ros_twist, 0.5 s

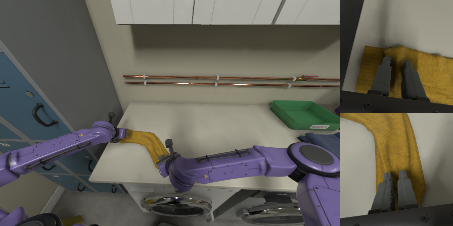R 393 106 28, 51 49 -71, 69 -73 -1, 12. L 499 362 27, 61 8 -79, 14 -99 0, 21. Base. Head 11 40. Camera 133 17 544, 75 15 -64, 20 -98 0

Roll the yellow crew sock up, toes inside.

right_twist: {linear: {x: -0.001, y: -0.002, z: 0.011}, angular: {x: 0.00, y: 0.00, z: 0.00}}
right_gripper: {position: 0.040}
left_twist: {linear: {x: 0.000, y: 0.001, z: 0.012}, angular: {x: 0.00, y: 0.00, z: 0.00}}
left_gripper: {position: 0.050}
cmd_vel: {linear: {x: 0.000, y: 0.000}, angular: {z: 0.000}}
head: {pan: 0.00, tilt: 0.00}
